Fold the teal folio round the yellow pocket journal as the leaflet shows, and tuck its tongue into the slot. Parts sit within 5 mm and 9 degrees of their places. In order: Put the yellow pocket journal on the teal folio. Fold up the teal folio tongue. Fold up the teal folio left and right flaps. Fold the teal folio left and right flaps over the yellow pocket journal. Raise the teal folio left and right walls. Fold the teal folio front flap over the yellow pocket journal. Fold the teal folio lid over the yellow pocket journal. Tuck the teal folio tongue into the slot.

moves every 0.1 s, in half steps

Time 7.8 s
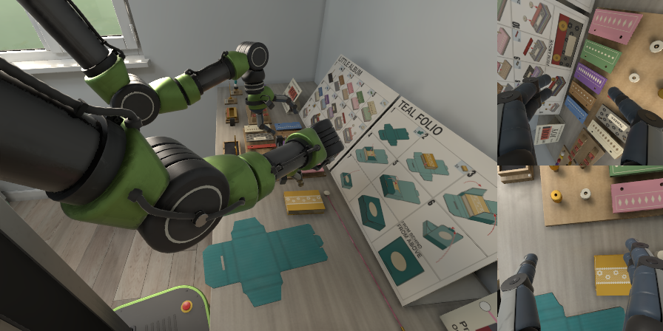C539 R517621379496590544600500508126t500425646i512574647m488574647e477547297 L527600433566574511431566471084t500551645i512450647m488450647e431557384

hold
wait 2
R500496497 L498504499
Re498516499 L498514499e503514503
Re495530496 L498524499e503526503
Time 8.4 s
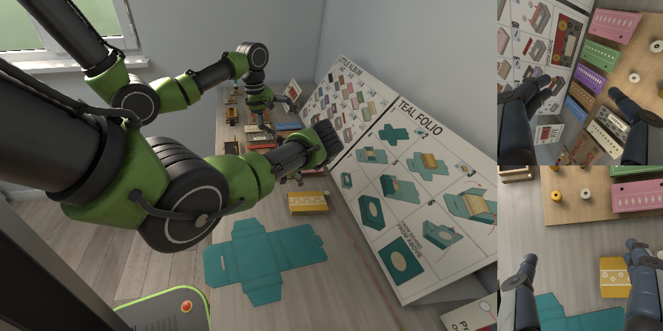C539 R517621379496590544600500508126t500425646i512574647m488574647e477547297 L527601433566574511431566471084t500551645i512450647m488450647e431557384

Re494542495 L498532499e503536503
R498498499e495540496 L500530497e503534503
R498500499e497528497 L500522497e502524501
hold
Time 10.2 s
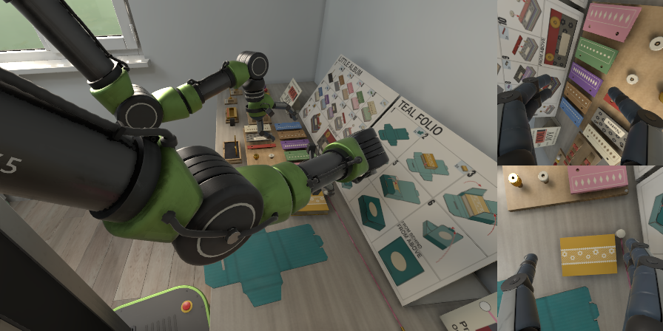C539 R536621369499590544600499504126t500425646i512574647m488574647e486549295 L527606433566574511431566471084t500551645i512450647m488450647e430563384

hold
hold
hold
hold
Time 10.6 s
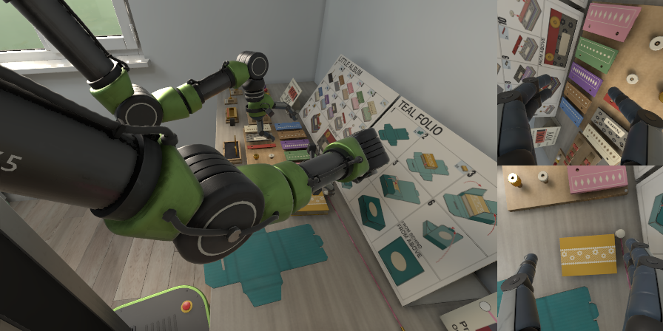C539 R536621369498590544600500504126t500425646i512574647m488574647e487549295 L527607433566574511431566471084t500551645i512450647m488450647e430563384

hold
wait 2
R512514492500502500500
R523530488500504500500
R523548488
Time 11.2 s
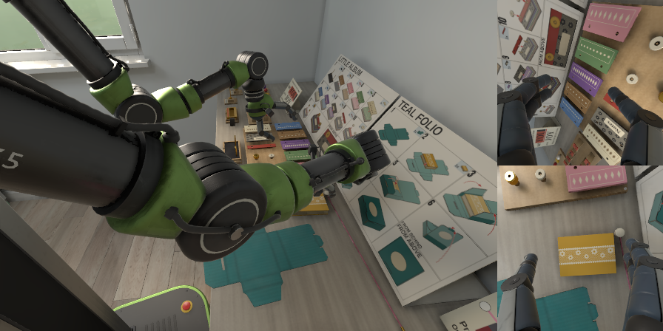C539 R537622368499590544600500504126t500425646i512574647m488574647e488548296 L527606433566574511431566471084t500551645i512450647m488450647e430563384

R515552492
R504540495
R500522497
hold
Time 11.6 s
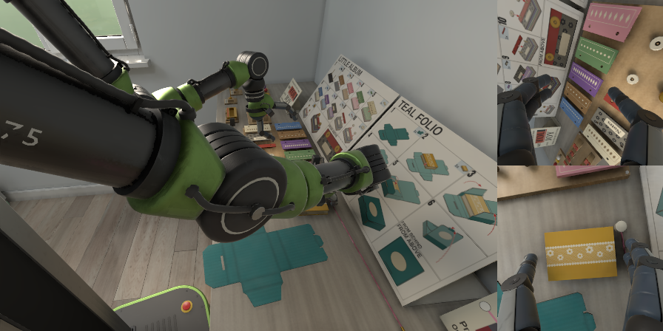C539 R540629368499590544600500503126t500425646i512574647m488574647e493543298 L527607433566574511431566471084t500551645i512450647m488450647e430563384

hold
hold
Rt500504500i500496500m500496500
Rt500512500i500488500m500488500
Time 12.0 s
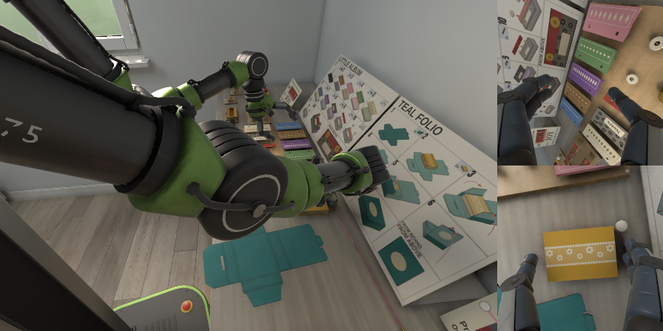C539 R540630368499590544600500503126t500427646i512571647m488571647e493543298 L527606433566574511431566471084t500551645i512450647m488450647e430563384

hold
Rt500511499i500489499m500489499
Rt500508500i500495500m500495500
Rt500505501i500496501m500496501
Rt500512501i500491501m500490501
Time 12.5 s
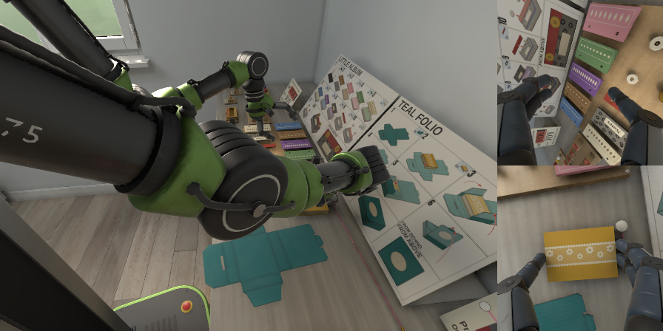C539 R540630368499590544600500503101t500441646i512559647m488559647e493543298 L527606433566574511431566471084t500551645i512450647m488450647e430563384

Rt500520501i500484501m500483501
Rt500521501i500483501m500483501
Rt500522501i500483501m500481501
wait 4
R497498497
hold
hold
R497468497
R495440496
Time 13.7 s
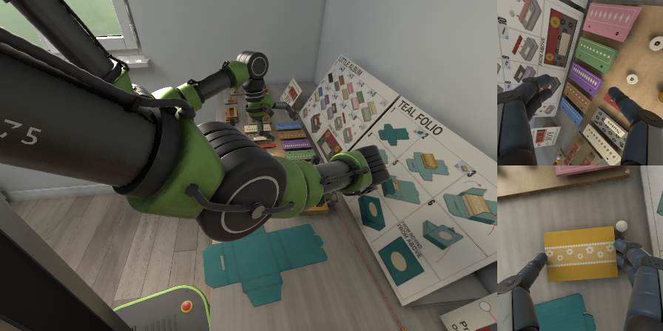C539 R540630368499590544600499503099t500442646i512557647m488558647e493544298 L527606433566574511431566471084t500551645i512450647m488450647e430563384

R497412497
R495408496t500520500i500492500m500478501
R497428497
hold
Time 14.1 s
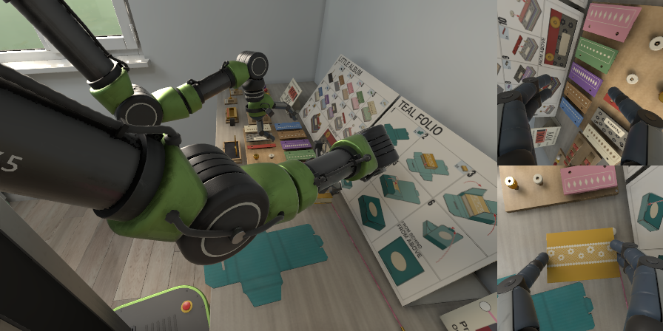C539 R539617368499590544600499503095t500444646i512552647m488560647e488549295 L527606433566574511431566471084t500551645i512450647m488450647e430563384

hold
Rt500517501i500493501m500479501
Rt500516501m500482501
Rt500514501i500495501m500483501
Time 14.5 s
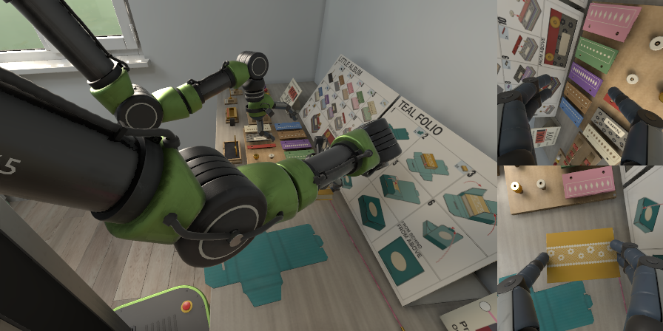C539 R539615368499590544600500503094t500445646i512552648m488560647e487549294 L527607433566574511431566471084t500551645i512450647m488450647e430563384

Ri500495500m500481501
hold
R495496496501504498500m500480501 L497498492500504500500t500496500i500504500m500504500
R486486485503520497500m500481501 L491496458503528497500t500492500i500506500m500506500
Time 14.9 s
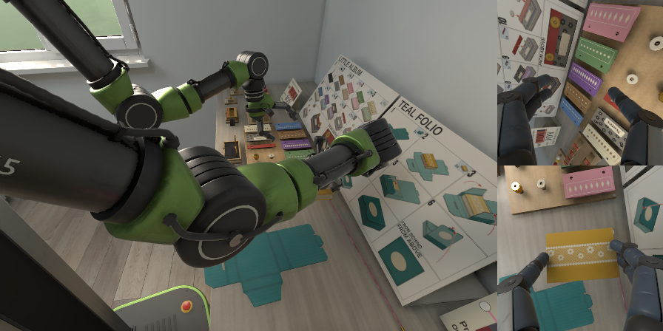C539 R539615368499590544600500502094t500445646i512551647m488559647e487549294 L527606433566574511431566471084t500551645i512450647m488450647e430563384

R472476474504538495500 L483492419505554491500t500496500i500503500m500503500
R454472458505552494500t500512501i500497500m500483501 L474488383508576488500t500495500i500505500m500505500
R439474445507560492500t500511501i500498500m500485501 L471484362508586488500t500495500i500504500m500504500
R428482436508564494500t500510501i500499500 L469482352508590488500t500483498i500513499m500513499
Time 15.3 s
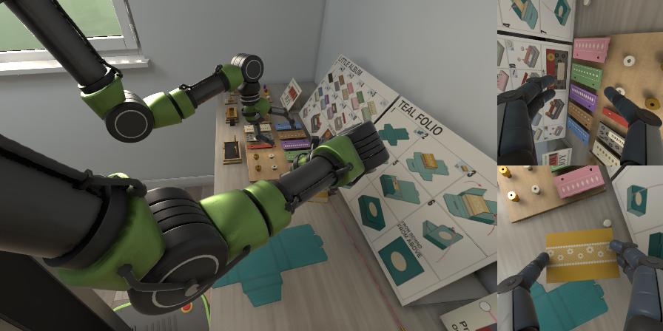C539 R535612363512589544598497480093t500445646i512551647m488559647e474559285 L524605418570571491429570496071t500544645i512456647m488456647e425566379

R422488431508566494500t500509501m500486501 L470484348508592488500t500495500i500506500m500506500
R421496429508566494500t500508501 L470488348508592488500t500495500i500505500m500505500
R419500428508564494500m500485501 L472490349506594487500t500498501i500505500m500505500
R419502428508564494500t500511500m500484501 L473490350506594487500i500505500m500505500
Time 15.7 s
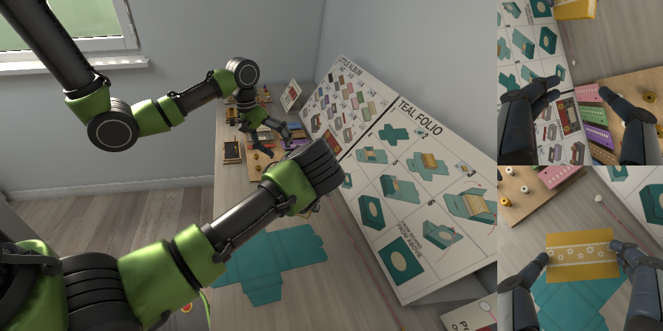C539 R523611353530587540585495448094t500444646i512551647m488559647e452568270 L519603395562568461440573532055t500536645i512463646m488463646e419567373

R419506425508564494500t500513500i500497500m500482501 L473492353507594485500i500502500m500502500
R421510427507564492500t500515500i500496500 L475498357509592487500t500490498i500507499m500507499
R422514428507564492500t500514501 L476504366509592487500t500499500i500502500m500502500
R424518432507564492500t500513501i500497500m500486501 L480516382508592488500t500501500
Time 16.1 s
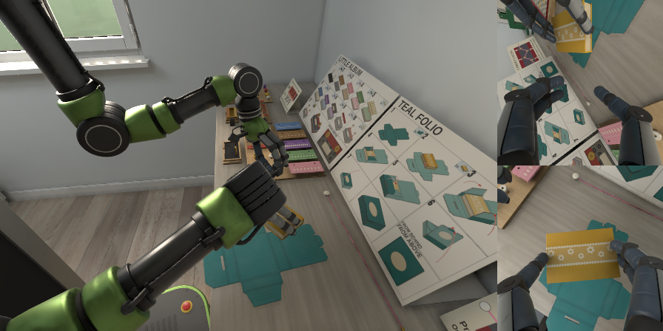C539 R512612342545585530563494422095t500444646i512552647m488560647e433568255 L515603372542566438468575558042t500529644i512469646m488469646e417568370

R428522436507564492500t500511501i500498500m500487501 L484526402505588488500
R436530445508564491500t500510501i500498500 L489524436505566491500
R448534456508560491500i500498501m500484502
R464526472508544494500m500483502
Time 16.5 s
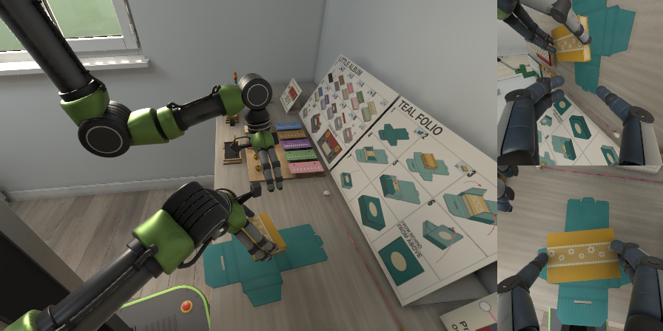C539 R502617332555582514532495406096t500444646i512552647m488561646e423565240 L513606360519567428496574568046t500532645i512469646m488469646e420567369

Ri500499500
Rt500511501i500498500m500482501
Rt500513501i500496500m500481501
Rt500514501
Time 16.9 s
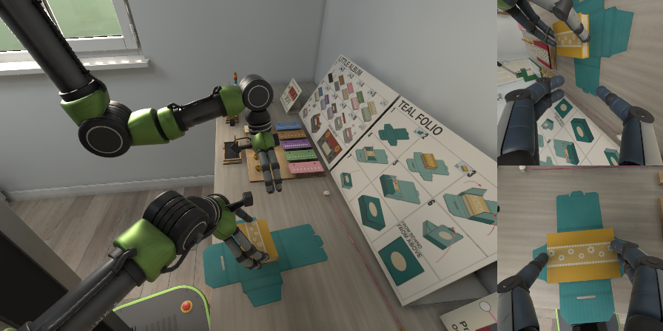C539 R500619330558581510522497402096t500443646i512552647m488560646e423564236 L513606359518567428498573568047t500532645i512469646m488469646e420567369

Rt500513501
Ri500497500m500483501
hold
Rt500512501i500498500
hold
hold
Rt500511501
R499500502
Rt500510501i500499500 L497500500
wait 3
R498520499501500498500
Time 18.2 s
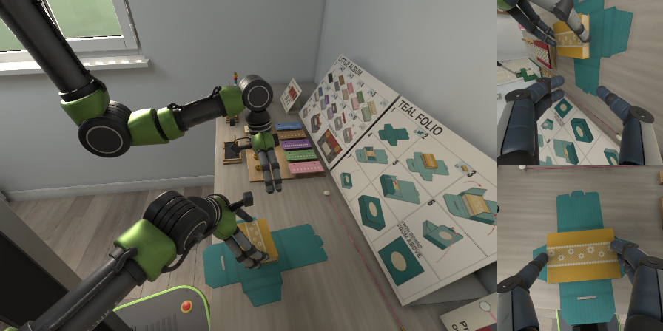C539 R500619330558581510522497402096t500443646i512552647m488560646e423564236 L513607359518567428498573568047t500532645i512469646m488469646e420567369

R500540497
R500554494503500497500
R501550496
R500540497
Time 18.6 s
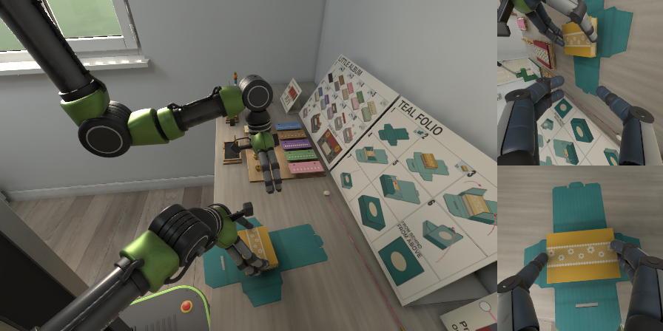C539 R500626330559580511522497402096t500443646i512552647m488560646e423564237 L513607359518567428498573568047t500532645i512469646m488469646e420567369

R498528499
hold
R498508499t500508501m500487502
Rt500503500m500496501
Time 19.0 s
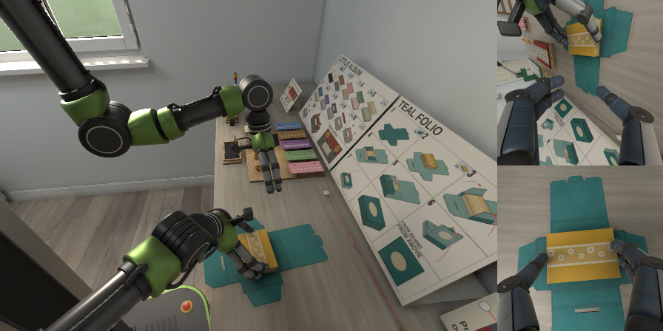C539 R500629330559580511522498402096t500443646i512552647m488560646e424564237 L513607359518567428498573568047t500532645i512469646m488469646e420567369

Rt500499500i500501500m500501500
Rt500498500i500502500m500502500
Rt500497500i500504500m500503500
R497500500t500496500i500506500m500504500
Rt500495500i500512500m500504500
Ri500513499m500501500
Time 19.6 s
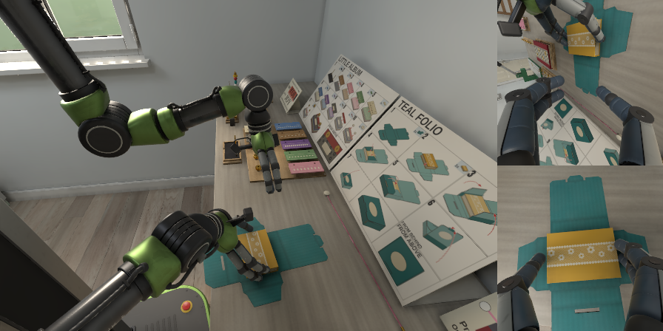C539 R500630330559580511522497402109t500437645i512560647m488566646e424564237 L513607359518567428498573568047t500532645i512469646m488469646e420567369

Ri500510499m500498500
Ri500502499
R498496499t500495500i500503500m500503500
R498488499t500494500m500505500
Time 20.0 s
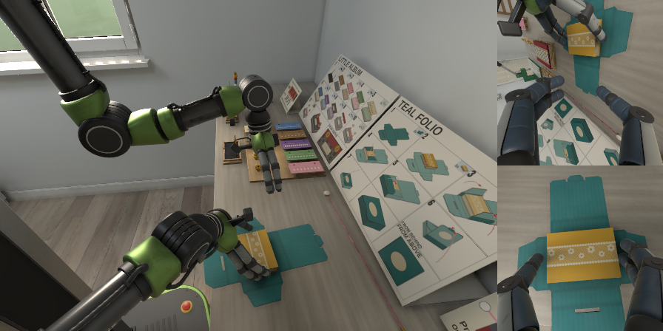C539 R500630330559580511522498402114t500435645i512566646m488564646e424564237 L513607359518567428498573568047t500532645i512469646m488469646e420567369

R498482499
R498482499t500498500
hold
hold
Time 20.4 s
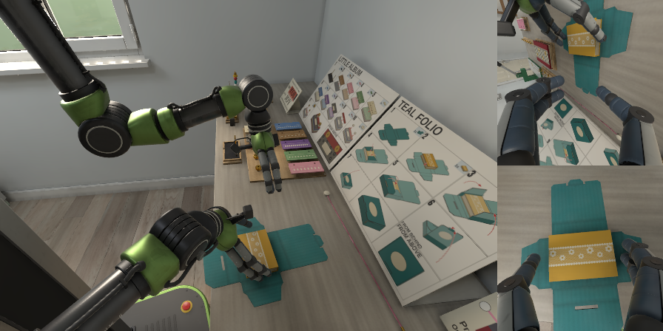C539 R500627330559580511522498402122t500430645i512569646m488569646e423564237 L513606359518567428498573568047t500532645i512469646m488469646e420567369

hold
hold
R497486500 L533510473
R497472500 L569522451
R497458500 L601532429
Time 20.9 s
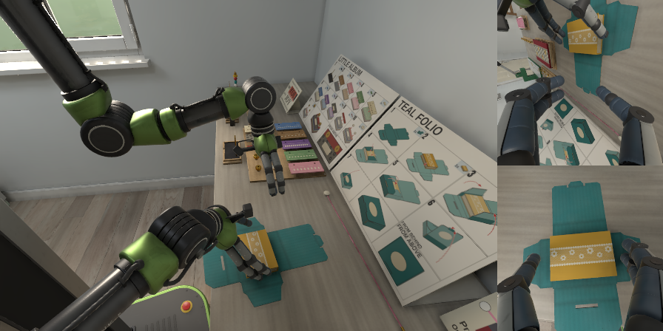C539 R500626330559580511522498402122t500430645i512569646m488569646e423564236 L516608357518567428498574568047t500533645i512469646m488469646e423567369

R500452497498500499500t500505500i500495500m500495500 L614538419
R510454495495490496500m500494500 L617540416500500500500
R519462493491480492500t500509500i500491500m500491500 L614544416
R533474492488472490500t500503500i500499500m500498500 L609554419
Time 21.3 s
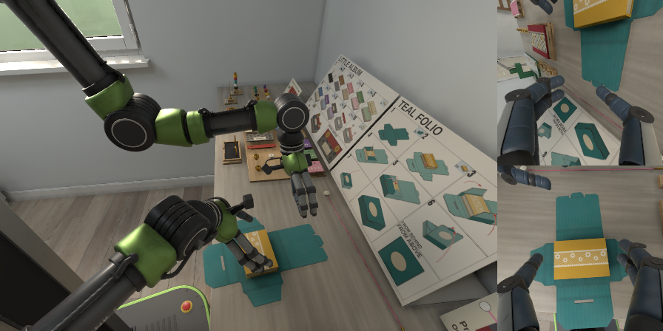C539 R501619329560579512525495403111t500435646i512563647m488563646e422564236 L534614344517567428498574568047t500533645i512469646m488469646e439562368

R545482491486468488500t500508501i500494501m500494501 L597562427
R556490490485466487500t500506500i500494500m500493500 L568550448
R562494490485466487500t500511500i500489500m500488500 L538532472
R563498488485466487500t500510500i500490500m500489500
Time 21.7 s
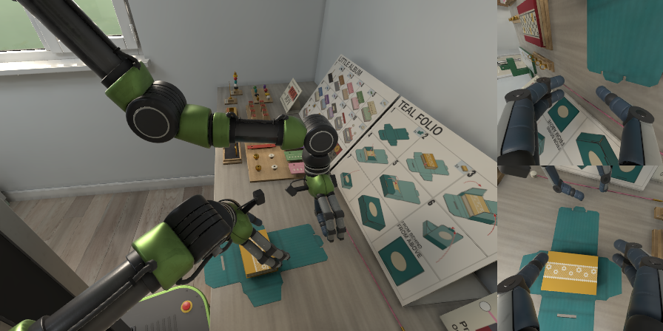C539 R508617328562577516539488409098t500443646i512557647m488557647e421565242 L546622335516567427498574567047t500533645i512469646m488469646e453555365

R563500488486466488500t500511500i500489500m500488500
R563502488486466488500t500511500i500489500m500488500
R564504487486466488500t500511500i500489500m500488500
R564508487484466488500t500510500i500489500m500495500
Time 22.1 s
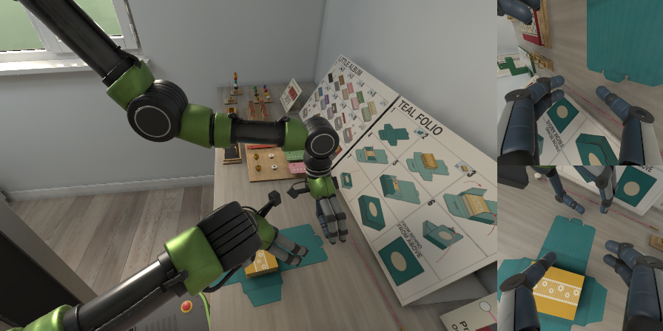C539 R519617326563574523555477420068t500457646i512543647m488541647e423567249 L547623335517567428498574568047t500533645i512469646m488469646e453555365

R564510487485466487500t500504500i500495500m500495500
R563514485484466488500t500503500i500495500m500497500
R559516487485466487500t500505499m500494500
R552520489485466487500t500501500m500498500
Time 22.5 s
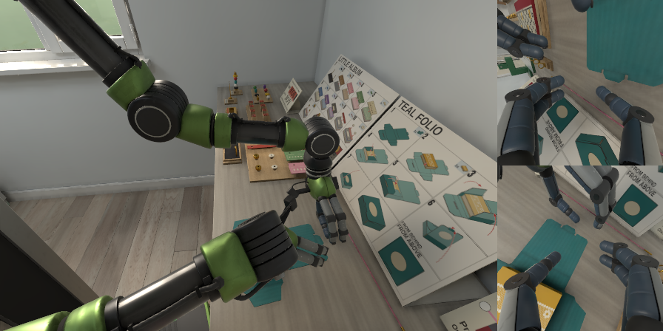C539 R529619324563572528567467433056t500463646i512536647m488536647e429568255 L547623335517567428498574568047t500533645i512469646m488469646e453555365

R542526491486468488500
R529532494488476492500t500499500
R515536497
R504538498
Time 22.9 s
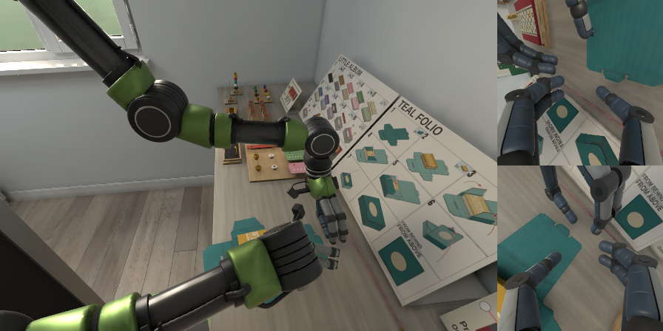C539 R535624323563571533574460446055t500464646i512536647m488535647e435569259 L547623335517567428498574568047t500533645i512469646m488469646e453555365

R500536500
R498526499
R498516499
hold
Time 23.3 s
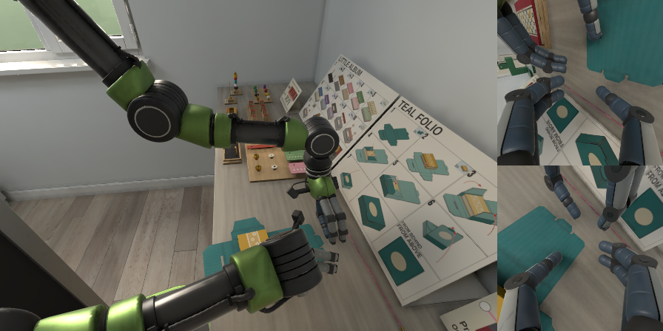C539 R535628323563571533574459447054t500464645i512536647m488535647e436569259 L547623335517567428498574568047t500533645i512469646m488469646e453555365

Rt500499500
L500498500
Rt500498501
hold
Rt500497501
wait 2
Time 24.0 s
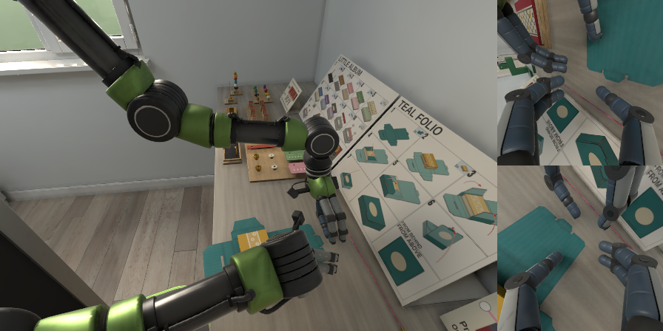C539 R535628323562571534574460446054t500465645i512536647m488535647e436569259 L547623335517567428498574568047t500533645i512469646m488469646e453555365

R498504499t500496501 L496516499
L493532499
L485534495
L480522496
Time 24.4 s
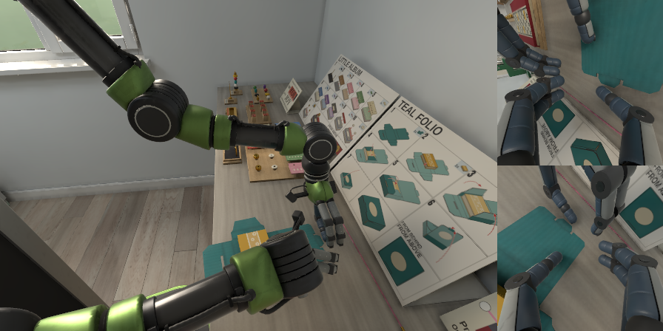C539 R535628323562571534574460446054t500464646i512536647m488535647e436569259 L546627334517567428498574568046t500532645i512469646m488469646e453555365

Rt500496500 L481508494
hold
Rt500496500 L487500497t500503501
L487494497t500503501
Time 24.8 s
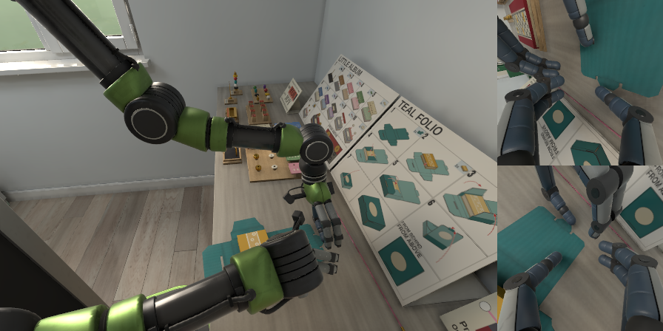C539 R535628323562571534574460447055t500464645i512536647m488535647e436569259 L545627334518567428499573568046t500532645i512469646m488469646e451556364

Rt500496501 L484490497t500503501
L484488497t500503500
L483490496t500501500
L483490496
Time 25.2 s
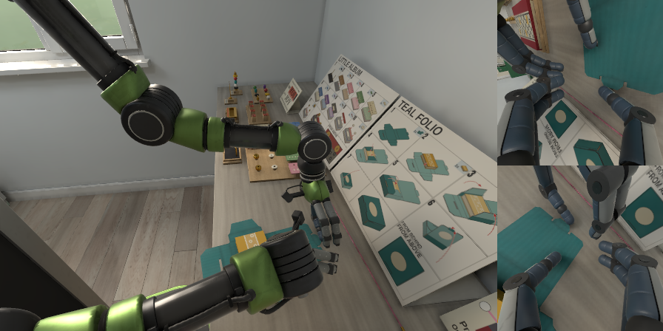C539 R535628323562571534575460447056t500463645i512536647m488535647e436569259 L544625334518567428499573568051t500537646i512469646m488469646e449557364

L480494496t500498500
L478496495t500497500
L477500493t500496499
L475504492t500495499
